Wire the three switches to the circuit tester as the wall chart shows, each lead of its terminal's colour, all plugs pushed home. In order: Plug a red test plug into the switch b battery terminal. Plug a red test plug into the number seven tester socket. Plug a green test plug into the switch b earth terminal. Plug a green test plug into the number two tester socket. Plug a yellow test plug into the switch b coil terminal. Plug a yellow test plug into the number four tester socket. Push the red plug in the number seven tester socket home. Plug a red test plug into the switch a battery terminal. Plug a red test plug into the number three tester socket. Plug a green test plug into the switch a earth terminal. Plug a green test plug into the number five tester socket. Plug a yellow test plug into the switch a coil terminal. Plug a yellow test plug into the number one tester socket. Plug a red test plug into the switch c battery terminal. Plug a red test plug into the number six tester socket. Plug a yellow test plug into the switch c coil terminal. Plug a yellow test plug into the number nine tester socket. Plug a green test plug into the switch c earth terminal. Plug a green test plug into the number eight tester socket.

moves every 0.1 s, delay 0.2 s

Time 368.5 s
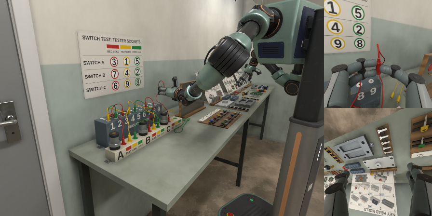C516 R656553605490589544421519442126t500425646i512574647m488574647e704550533 L493549507439496579579499561005t500512630i512490631m488490631e548504400

L452508469497476497500
L458519485496485497500
L467528498497493497500
L477530506
L487527508
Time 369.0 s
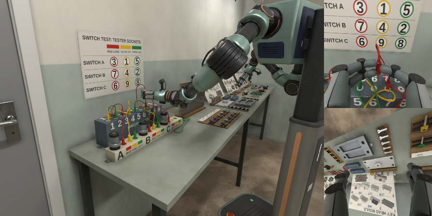C516 R656553604490589543421519442126t500425646i512574647m488574647e704550533 L470558497419502558558500581005t500512630i512490631m488490631e551512404

L494522506t500484489i500514492m500513492
L498514503
L500506501
hold
hold
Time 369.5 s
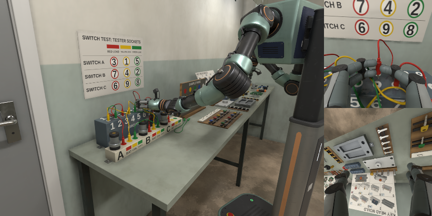C516 R656553605490589543421519442126t500425646i512574647m488574647e704550533 L467566500419503558558500581005t500512630i512490631m488490631e557525411

hold
hold
L502502498499501502500
L503504497498501504500
L503505498
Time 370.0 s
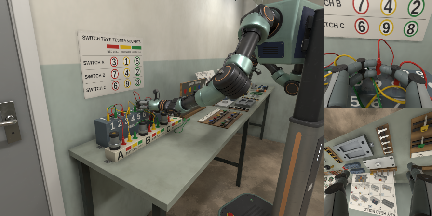C516 R656553605490589543421519442126t500425646i512574647m488574647e704550533 L467567500419502559559502581005t500512630i512490631m488490631e558526411

L502504499
L502502496
L503500493
L504499492
L503499491
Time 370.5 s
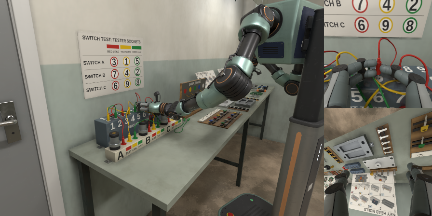C516 R656553605490589543421519442126t500425646i512574647m488574647e704550533 L468569498419501559559504581005t500512630i512490631m488490631e559527411

L503499491
L503499492
L503498495
L502496498
L500494504
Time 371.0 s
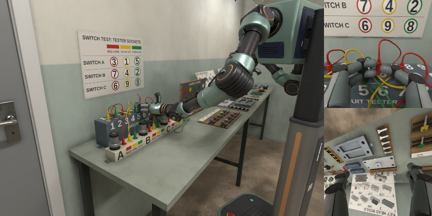C516 R656553605490589544421519442126t500425646i512574647m488574647e704550533 L469569494419501559559504581005t500512630i512490631m488490631e558524409

L498494510
L497495512
L498497511
L499498507
hold
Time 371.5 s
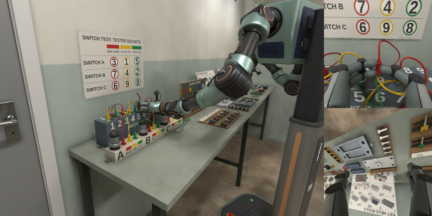C516 R656553605490589544421519442126t500425646i512574647m488574647e704550533 L468567499419501559559504581005t500512630i512490631m488490631e558526411

L501499500
hold
hold
L502500499502500499500
L502502499503500499500
L502504499
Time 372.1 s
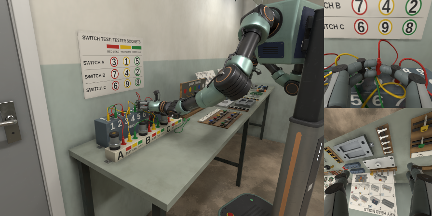C516 R656553605490589544421519442126t500425646i512574647m488574647e704550533 L468567499419501559559503581005t500512630i512490631m488490631e558526411

L502503499
L501503499
L501502499
L500501500
L500500501
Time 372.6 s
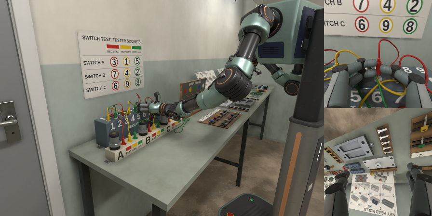C516 R656553605490589544421519442126t500425646i512574647m488574647e704550533 L468569499419500559559501581005t500512630i512490631m488490631e559528413

L499500501
L499500501
hold
L501501500
L501502500
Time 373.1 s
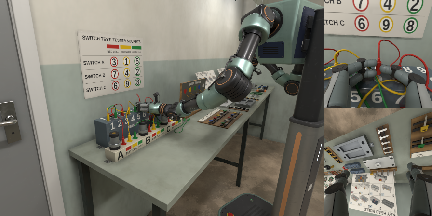C516 R656553604490589544421519442126t500425646i512574647m488574647e704550533 L468570499419501559559501581005t500512630i512490631m488490631e559529413

L501503500
hold
hold
L500505500
L501508499
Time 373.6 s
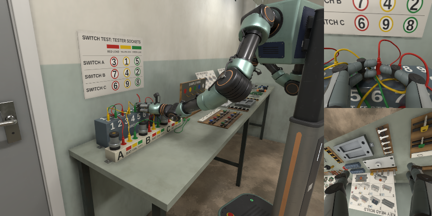C516 R656553604490589544421519442126t500425646i512574647m488574647e704550533 L468570499419500559559501581005t500512630i512490631m488490631e560529414

L501511499
L500511500
L500514500
L499516500500499498500
L500516499
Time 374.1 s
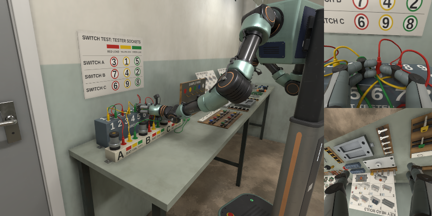C516 R657553604489589544421519442126t500425646i512574647m488574647e704550533 L468572500419499559559502581005t500512630i512490631m488490631e561531416

L501516498
L500516498
L499515499
L499512499
L499508498
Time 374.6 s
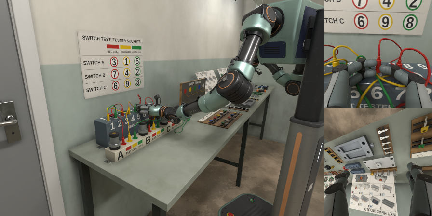C516 R657553604489589544421519442126t500425646i512574647m488574647e704550533 L468572500419499559558503581005t500512630i512490632m488489631e561532417

L500506498
L500504499
L500503499
L500503499501500499500
hold
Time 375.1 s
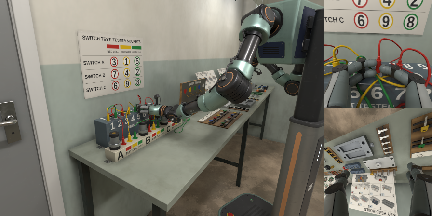C516 R656553604490589544421519442126t500425646i512574647m488574647e704550533 L468572500419501558558502581005t500512630i512490631m488490631e561531415

hold
L500501499t500485490i500513492m500513493
L500500499t500493494i500506495m500506496
L500499499t500501498i500498498m500498498
Lt500504500i500495499m500495500
L501498500502500500500t500505500i500494500m500494500
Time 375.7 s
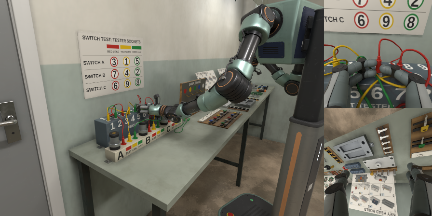C516 R656553605490589544421519442126t500425646i512574647m488574647e704550533 L468572500419501559559501581005t500512630i512490630m488490630e560530415

L501496500i500496501m500495501
L500494500502500499500m500496501
L499494500503500499500m500497501
L500495500
hold
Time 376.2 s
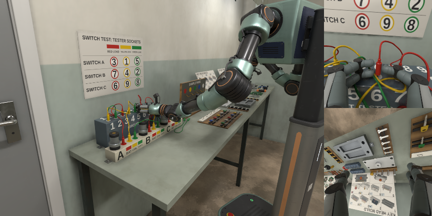C516 R656553604490589544421519442126t500425646i512574647m488574647e704550533 L468571499419500559558498581014t500516629i512485631m488485630e560529414

hold
hold
Lt500495501i500505500m500504501
Lt500495500m500504500
Lt500495500i500505500m500505500
L500499500t500501500i500505500m500506500
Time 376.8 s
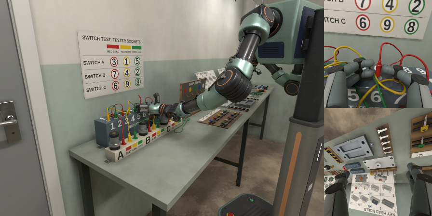C516 R656553604490589544421519442126t500425646i512574647m488574647e704550533 L468570499419500558558497581011t500515630i512487631m488486631e560529414

Li500505500
Li500505500m500500499
Li500505500
Li500505500
Lt500496498i500502498m500504498
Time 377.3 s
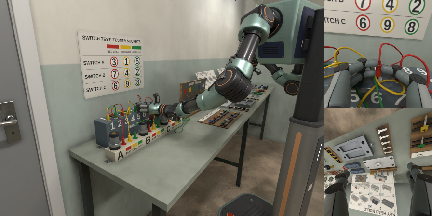C516 R656553604490589544421519442126t500425646i512574647m488574647e704550533 L467570499419500558558498581006t500515630i512494631m488489631e560529414

Lt500495498i500502498
L501500500m500505499
Lt500496498
L501502500t500495497i500503498m500505498
L501505500i500504498
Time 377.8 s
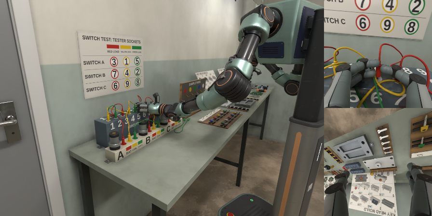C516 R656553604490589544421519442126t500425646i512574647m488574647e704550533 L467570500419500559559498581004t500513630i512495631m488489631e560529414

L501510500t500494496m500506497
L500516500i500505497
L500519500t500493496m500507497
L501520499
L501517499
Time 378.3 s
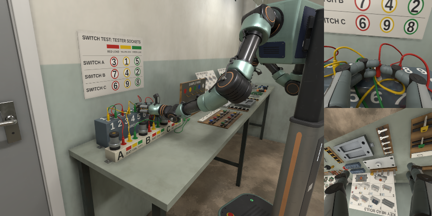C516 R657552604489589544421519442126t500425646i512574647m488574647e704549533 L468571500419497559559498581004t500513629i512494631m488489631e561532417

L500516499t500492496i500507497m500508496
L499512499
L499507499t500491495i500508496m500509495
L499503499
L499500500t500490494i500509495m500510495
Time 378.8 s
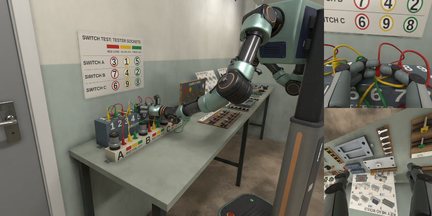C516 R657553604489589544421519442126t500425646i512574647m488574647e704550533 L468572500419499559559499581003t500512629i512494631m488489631e561531416

L500499500
Lt500489493i500510494m500511494
hold
hold
Li500508495m500510494
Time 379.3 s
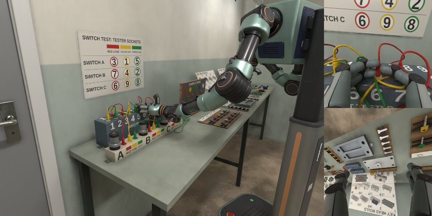C516 R656553604490589544421519442126t500425646i512574647m488574647e704550533 L468572500419500559559498581003t500512630i512495630m488490631e560530415

Lt500495496i500501498m500504497
Lt500502499i500493500m500498499
Lt500504500i500490500m500496499
Lt500505501i500490501m500496500
Li500495501m500496500
Lt500503501m500496501
Lt500503501m500496501
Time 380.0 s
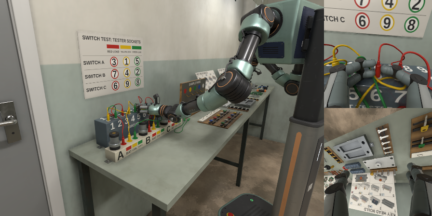C516 R656553605490589544421519442126t500425646i512574647m488574647e704550533 L468571500419500559559498581012t500515629i512485630m488487630e560530415

L503500498m500496501
L507500495m500496501
L514498490m500497501
L521495484t500499500
L529491480
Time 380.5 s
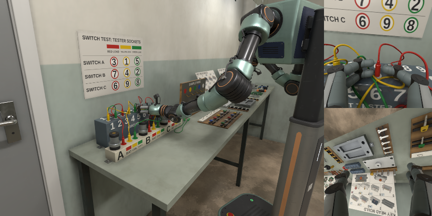C516 R656553605490589543421519442126t500425646i512574647m488574647e704550533 L470571498419500559559498581017t500518630i512485631m488483631e561529412

L534487476m500501500
L541482475500501501500m500502500
L546477477500502501500m500503499
L546473492500507502500
L538471519499515504500
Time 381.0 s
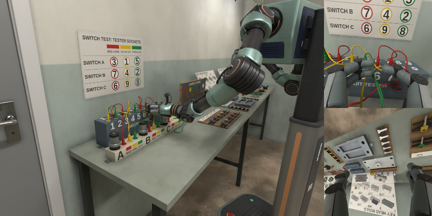C516 R656553604490589544421519442126t500425646i512574647m488574647e704550533 L489564486420500560560498580015t500516630i512485631m488484631e561512396

L527474542498522505500
L517483556495525503500
L510490563492525501500
L506496563488524498500
L504499559484523496500
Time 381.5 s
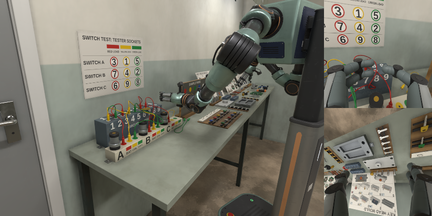C516 R656553604490589544421519442126t500425646i512574647m488574647e704550533 L503554504443501582582505557014t500516630i512485631m488485630e550503398

L502502550481520495500
L501505541480517494500
L501508533479515493500
L500511524479513493500
L500514519479512493500
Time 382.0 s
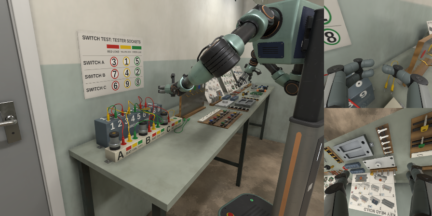C516 R656553605490589544421519442126t500425646i512574647m488574647e704550533 L505556532477532592597509521014t500516630i512485631m488485630e543510409

L500516517478511493500
L500518516477510494500
L499521514475509495500
L500524513473508495500
L501526513470507494500
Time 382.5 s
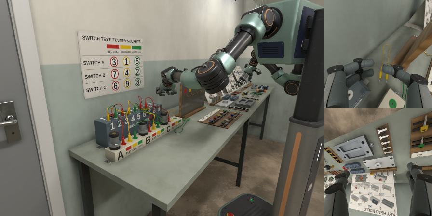C516 R656553604490589544421519442126t500425646i512574647m488574647e704550533 L505567542501570572600501497014t500516630i512485631m488485630e544528431

L501527513469507495500
L501528511469506496500
L502528508470505496500
L502528505472504496500
L502527501478503498500
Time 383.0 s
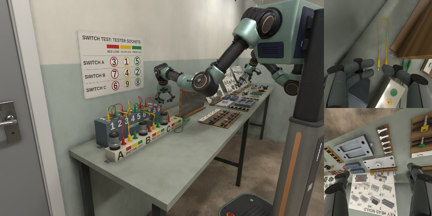C516 R656553605490589544421519442126t500425646i512574647m488574647e704550533 L505582547513595530599490488014t500516630i512485631m488485630e548535473

L503526499483503499500
L504522498489502500500
L503517498
L503512498
hold
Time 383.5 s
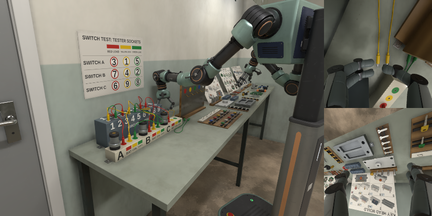C516 R656553605490589543421519442126t500425646i512574647m488574647e704550533 L506595548518598498598482488014t500516630i512485631m488485630e550529491

hold
hold
hold
hold
L502508498500499500500
L503516496500498500500
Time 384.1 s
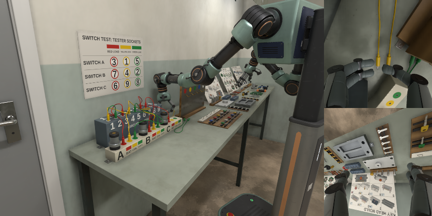C516 R656553605490589543421519442126t500425646i512574647m488574647e704550533 L506597547517599498598483488014t500516630i512485631m488485630e550529490

L504520497
L504517499
L503512499
L503508499
L502504499
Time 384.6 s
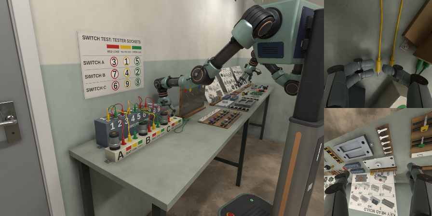C516 R656553605490589543421519442126t500425646i512574647m488574647e704550533 L508607546517598498598483490014t500516630i512485631m488485630e551529491

hold
L501500499
hold
L501499499
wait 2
Lt500495500i500505500m500505500
hold
Li500505500m500505500
Lt500501500i500505500m500500501
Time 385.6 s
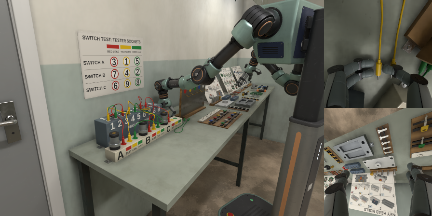C516 R656553605490589543421519442126t500425646i512574647m488574647e704550533 L508608546517598498598483489008t500513630i512488631m488488631e551529492

Lt500499498i500501499m500501499
Lt500497497i500501498m500502498
Lt500495497i500502498m500504498
hold
Li500504498
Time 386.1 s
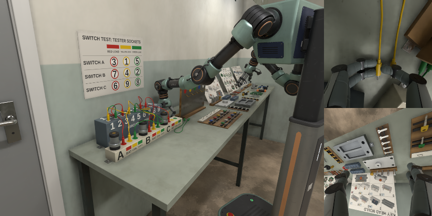C516 R656553605490589543421519442126t500425646i512574647m488574647e704550533 L508608546517598498598483490006t500513629i512489630m488489630e551529492

Lt500496498
L501498499t500495498
L501496499
L501493499
L501490499
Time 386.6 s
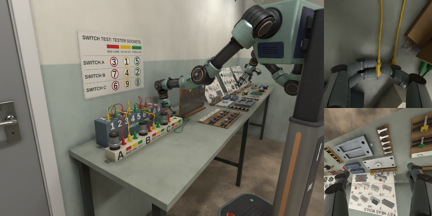C516 R656553605490589543421519442126t500425646i512574647m488574647e704550533 L508607546517598498598483489005t500512629i512490630m488489630e551529491

L501487500
L500485500
L500487499
L501493499m500504498
L501497499
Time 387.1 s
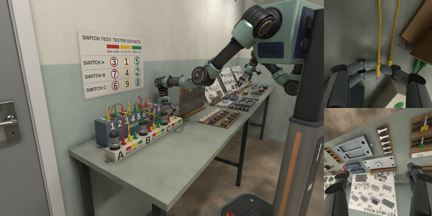C516 R656553605490589543421519442126t500425646i512574647m488574647e704550533 L508602547517599498598483490005t500512629i512490630m488489630e551530490

hold
hold
L501486499501500501500t500492495i500507497m500507496
L501471499502502502500t500487491i500511494m500511493
L500459497504505505500t500486490i500512493m500512493
L500453496507507507500t500485490m500512493
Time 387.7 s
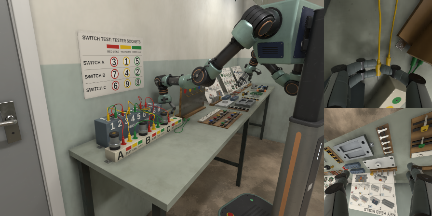C516 R656553605490589543421519442126t500425646i512574647m488574647e704550533 L508598547516599499598484489005t500512629i512490630m488490630e552532487

L501446495509509510500
L501440494510511512500
L502438493511512514500i500512493
L502436493512513515500
L503434493512513515500
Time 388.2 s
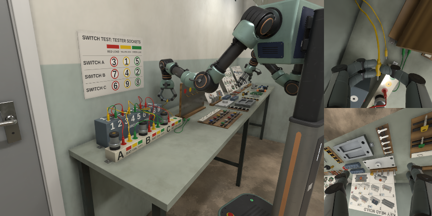C516 R656553605490589543421519442126t500425646i512574647m488574647e704550533 L507570545499599513596504473004t500512629i512490630m488490630e552537474

L503435493511512515500
L504436493510512515500
L505434494510511514500
L506435494509510512500
L507433494509509512500
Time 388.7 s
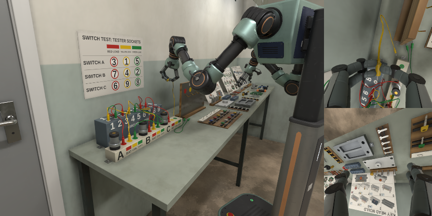C516 R656553605490589543421519442126t500425646i512574647m488574647e704550533 L509532542476589538580540456004t500512629i512490630m488490630e542531462

L509434494509508511500
L510435493509507510500
L511436492508507508500
L512436490508507508500
L513437489509506508500
